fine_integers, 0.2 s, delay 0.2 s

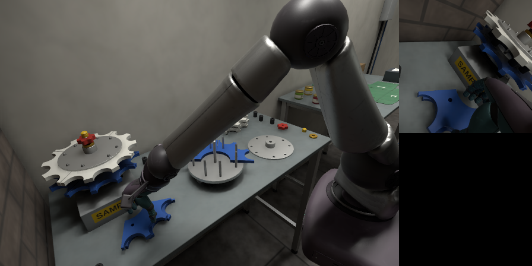R 532 313 894, 0 0 -100, 99 17 0, 66, tips 15 6 125, 21 87 125, 4 88 125, -13 88 122, -27 90 109. Base. Camera 112 516 1374, 57 -67 -48, -79 -61 -8
53225,31325,89381,20238,23988,-21,6638,1492,619,12461,2101,8742,12521,408,8772,12538,-1252,8824,12167,-2714,8987,10896,0,0,0

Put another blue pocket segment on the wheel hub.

53160,31311,87622,20246,23976,-5,4860,1494,1256,12462,2100,8028,12522,409,8119,12540,-1252,7974,12167,-2714,8188,10896,-9,-7,0
